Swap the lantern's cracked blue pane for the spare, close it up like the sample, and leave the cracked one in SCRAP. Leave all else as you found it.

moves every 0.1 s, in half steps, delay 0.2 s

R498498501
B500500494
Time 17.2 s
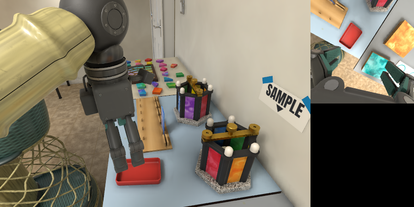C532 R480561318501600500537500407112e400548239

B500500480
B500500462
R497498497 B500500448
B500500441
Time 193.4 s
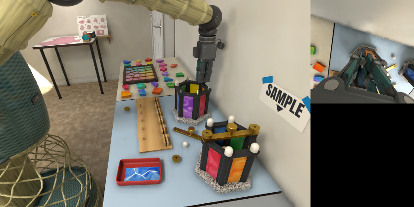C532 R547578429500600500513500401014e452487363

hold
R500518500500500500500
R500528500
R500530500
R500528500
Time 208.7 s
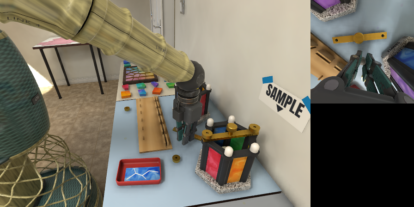C532 R521603371500600500561500421013e440484307

R499438544500448500500e497496499
R500428556500414500500e501504497
R499424565501406502500e507506506
R500428572501414502500e511506515
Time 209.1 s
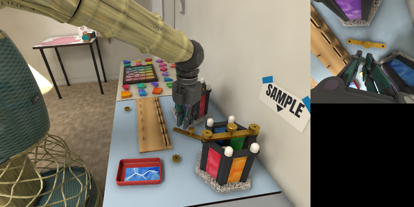C532 R521590380501600500586499450013e439482307

R500438567500430500500e512504519
R499446559500436500500e512504519
R499448559500418500500e516510517
R498450564501404502500e519518520
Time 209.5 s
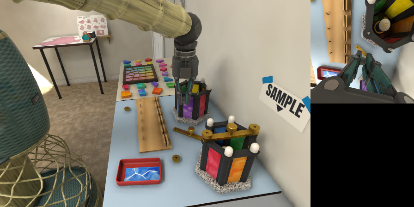C532 R521574396500600500599500512013e441483311

R500462556501428502500
R499478544500462500500
R500492530502480499500
R500504522502486499500
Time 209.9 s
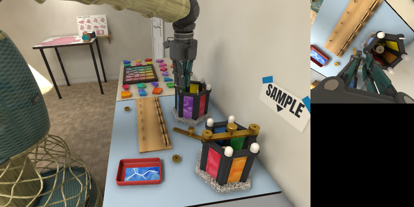C532 R521567406500600499584500554013e445485316

R501514513500490500500
R500518504500492500500
R498512501
hold
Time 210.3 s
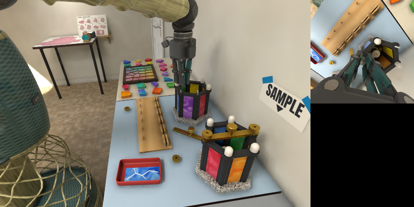C532 R521569409500600500579500561013e446487318

hold
R499500503
hold
R500500500
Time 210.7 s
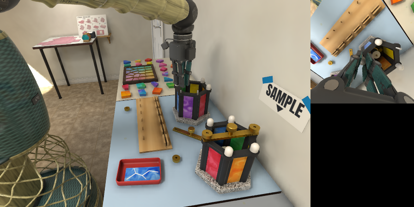C532 R521570409500600500579500561013e446487318

hold
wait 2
R498518501
R498532501
R500532500
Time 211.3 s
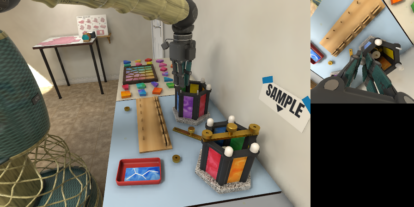C532 R521571409500600500579500561013e447487318

R501520502e507512497
R500514500
R500514500
R500510500
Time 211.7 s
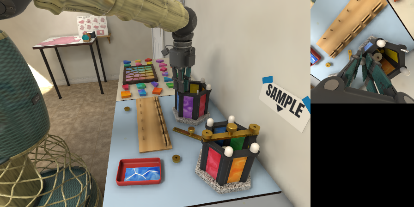C532 R521577409500600500579500561013e448490318

hold
R500504500
hold
R500506500
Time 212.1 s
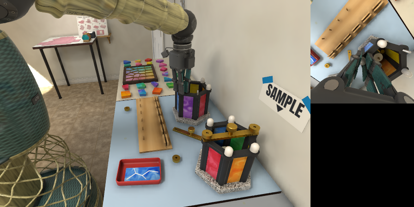C532 R521578409500600500579500561013e448490318

R500510500
R500518500
R500524500
R500530500
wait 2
R500522500
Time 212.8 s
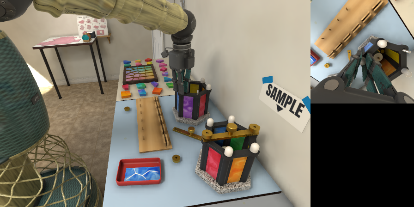C532 R521578409501600500579499561013e448490318

R500514500
R500506500
R500500500
R500498500
hold
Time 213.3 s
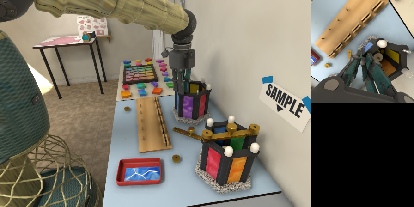C532 R521578409500600500579500561013e448489318

hold
R500498500500500500523
hold
hold
hold
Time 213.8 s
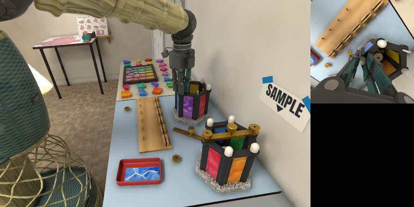C532 R521577409501600500579499561037e448489318

hold
hold
R498480501
R499460498e494492496
R505452481500494500500
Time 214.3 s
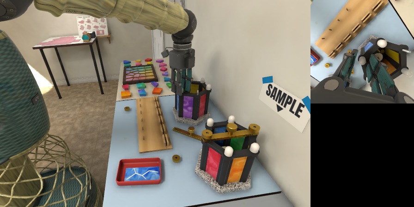C532 R521576409500600500579500561037e448489318

R513460460500488500500
R518486440500482500500
R522514428500478500500
R524542423499474503500e502538447
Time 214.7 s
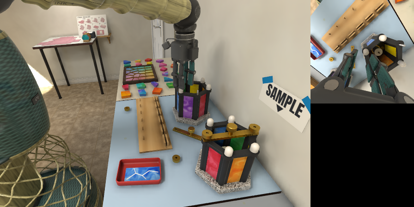C532 R523568401501600500574499567036e445488312

R524562423499474503500e506548448
R518578440500480500500e509546459
R509584464499484498500e511540474
R503574486499488498500e513532490
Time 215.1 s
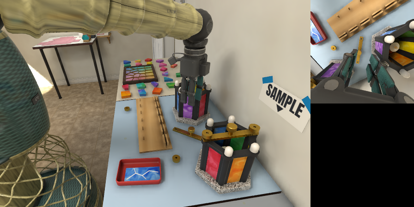C532 R528581385500600500561500579036e446497301

R501560497500492500500e512526497
R500550500500494500500e511522500
R500544500500496500500e509520501
R498534501e506514500
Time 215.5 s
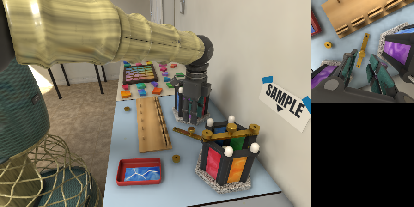C532 R529595383500600500555500584036e449504300

R498524501500498500500e504510500
R498512501e502504499
Re502502499
hold
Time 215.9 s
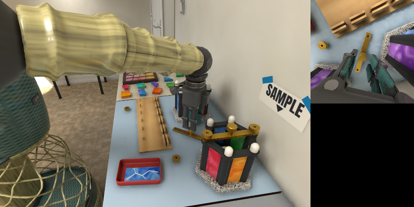C532 R528601383500600500554500584037e450506300

hold
hold
R500512500
R501526502
R501532502
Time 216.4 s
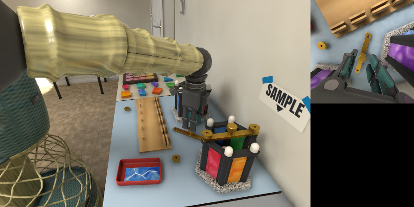C532 R528601383500600500554500584037e450506300

R500528500
R498516501
hold
hold
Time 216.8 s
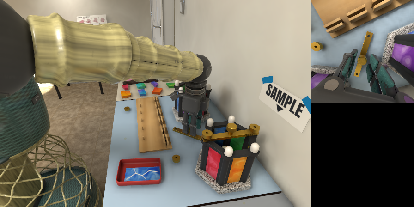C532 R529608383500600500554500584036e452508301

R500498500500498500476
hold
hold
hold
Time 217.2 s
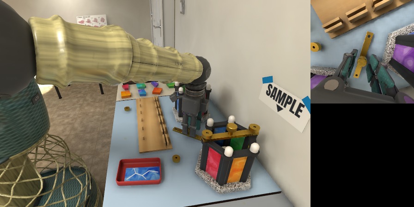C532 R529608383500600500553500585027e452508301

hold
hold
R501482502499504498500
R501464502499506498500e492486497
R499442503500510500500e488480496
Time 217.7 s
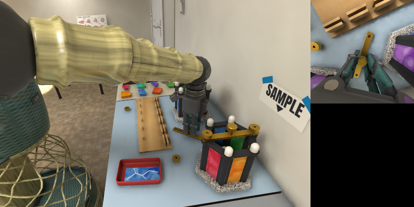C532 R529608383500600500553500585023e451508301

R498430501500514500500e484472498
R500420500500516500500e482464499
R498416501500518500500e481462501
R499406503500520500500e480458504
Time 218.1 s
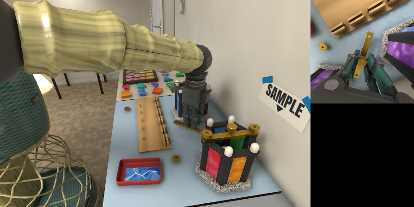C532 R529595383500600500560500580023e448502300

R500398506500522500500e480456510
R504388520500528500500e483450527
R504392542498534501500e489450546
R509414574498542501500e505456574
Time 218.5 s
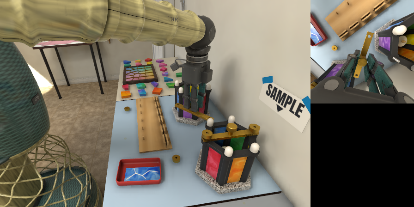C532 R529574384500600501572499569023e444492302

R516444600499546498500e515466593
R517474603499546498500e519478598
R513490594500544500500e517486588
R509502574500536500500e516494569
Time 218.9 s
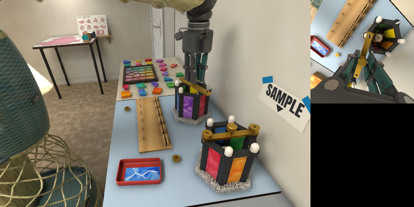C532 R531558401500600500590500543023e446485321

R507510558499524498500
R505520543501516497500
R504526531502510499500
R502526516500506500500
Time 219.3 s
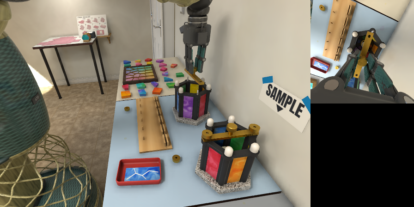C532 R533560417500600500598500519023e449484334

R500520506500504500500
R498510501
hold
hold
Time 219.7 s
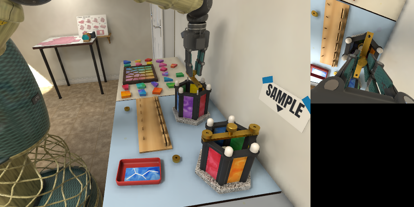C532 R534565419500600500599500515023e450486336

hold
hold
R497508499
R497516499
R499520498
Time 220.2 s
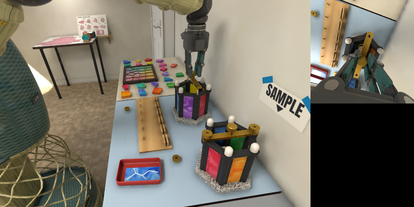C532 R534565419500600500599500515023e450486336

R500514500
R498506501
R498500501
hold
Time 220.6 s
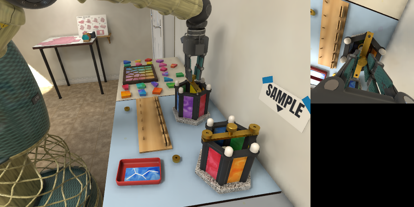C532 R534569419500600500599500515023e451487335

hold
R500508500
R498516501
R498516501e505512496
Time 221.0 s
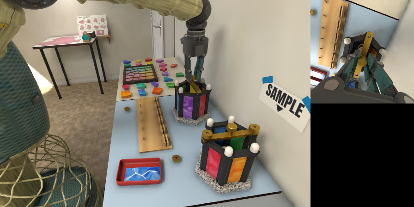C532 R534570419500600500599500515023e451487335

R500510500
R500504500
hold
hold
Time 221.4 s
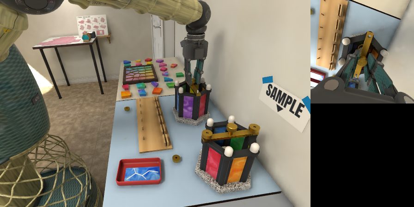C532 R534573419500600500599500515023e452489335

hold
R500500500
R500500500500500500513
hold
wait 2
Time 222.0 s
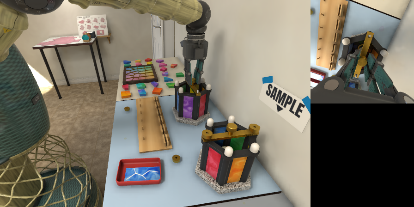C532 R534573419500600500599500515036e452489335

hold
hold
R498480501
R494460502
R474454506500498500500
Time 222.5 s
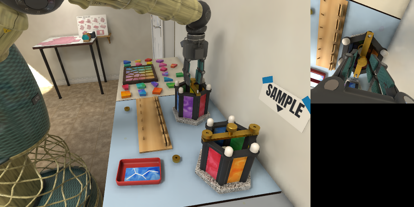C532 R534570419500600500599500515036e452488335

R450468510
R431488511500496500500e477470475
R418508512500492500500e478476472
R407524515500492500500e477476475
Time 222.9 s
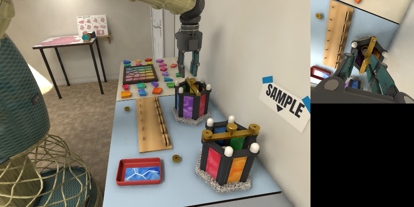C532 R524565421500600500599500517036e447482332

R396534520500492500500e478478479
R387536521500492500500e478478483
R383540521499492503500e480478489
R380540520499492503500e481478495
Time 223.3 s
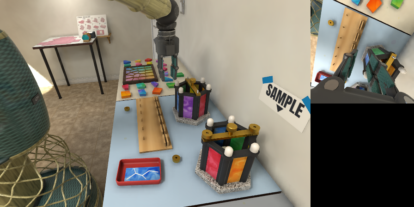C532 R502571424501600500597499523036e442476327

R381542522501492502500e483480501
R383546521501490502500e488484507
R389552520501488502500e494488516
R407562517501490502500e503496523
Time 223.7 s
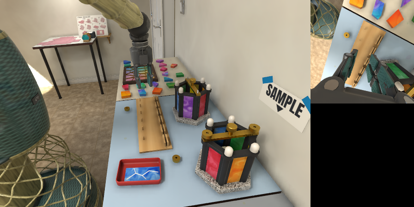C532 R476581429501600500596499530036e438472328

R429568512e510504528
R454566509501498502500e516512528
R472556505501498502500e517516525
R486548502e517516521
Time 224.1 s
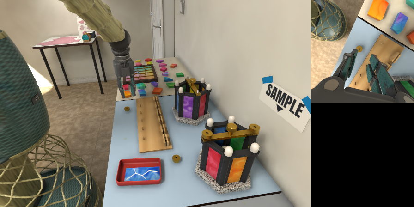C532 R460595432501600500594499534036e439471334

R492544501500498500500e517516519
R496536502500498500500
R498526501
R500514500
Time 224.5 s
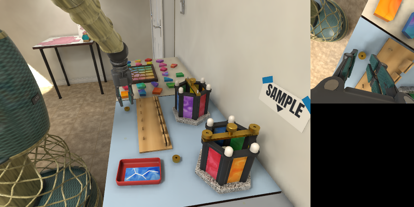C532 R458605432500600500594500535036e442475338

hold
hold
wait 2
R500510500
R500522500
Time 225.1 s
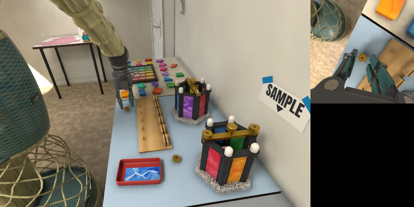C532 R458606432500600500594500535036e443475338

R500526500
R500524500
R498516501
hold
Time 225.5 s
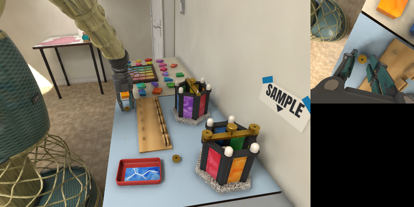C532 R458611432500600500593500536036e445477341

hold
R500498500500500500479
hold
hold
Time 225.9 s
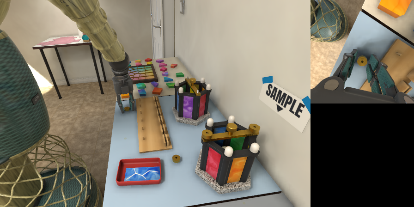C532 R458612432500600500593500535036e445477341

hold
hold
hold
R500484500500498500490
R503464501500496500500
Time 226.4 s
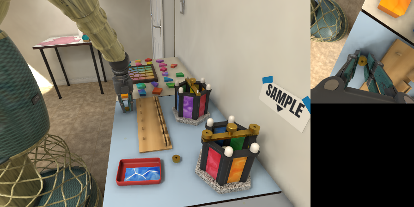C532 R458612432500600500593500536022e445477341

R509446501500494500500e488490470
R516436502500494500500e485490465
R529430503500494500500e486492467
R541430505500492500500
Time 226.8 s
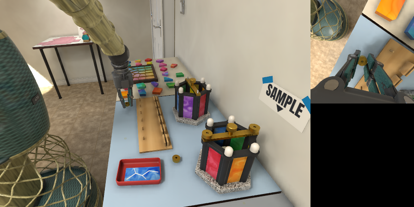C532 R460602432500600500592500539022e442475336

R560434503500482500500
R578438504500474500500
R596444506500472500500e521528487
R609450507500474500500e526534496
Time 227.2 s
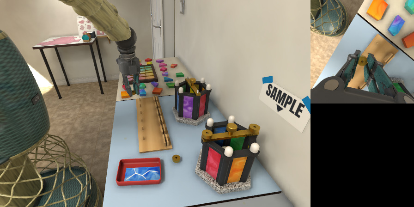C532 R473587433500600500586500550022e441475330

R615452506500476500500e526532506
R613452507499476498500e526530515
R612452508499476498500e524528522
R612454508501476497500e524528527
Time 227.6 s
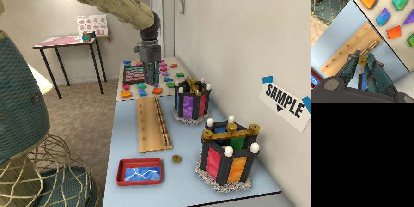C532 R497576434499600500575501566022e447483331

R603460507501472497500e525530529
R589468506499472498500e524530531
R571478505499478498500
R558490504499488498500
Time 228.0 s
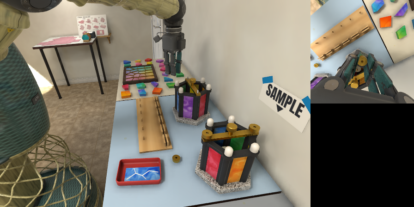C532 R519567435499600500561500580022e453490337

R545502505501492497500
R536514504
R522520502499498498500
R509520501499498498500
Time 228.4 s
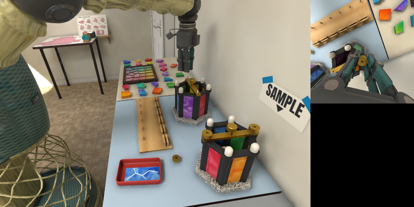C532 R531567435500600500555500584022e456494342

R501512502
R498504501
hold
hold
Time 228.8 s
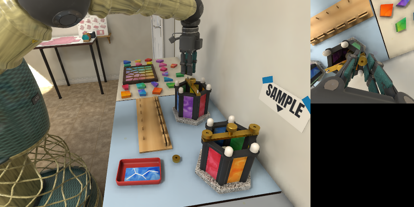C532 R531570435500600500554500584022e457495342

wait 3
R500510500
R501518502500494500500
R501516502500472500500e511522495
R500508500500444500500
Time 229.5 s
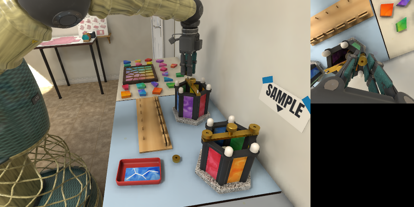C532 R531572435500600500553500585022e457496342

R500504500501418502500
R500500500501400502500e514530488
R500500500500394500500
R500500500500394500500e512530486
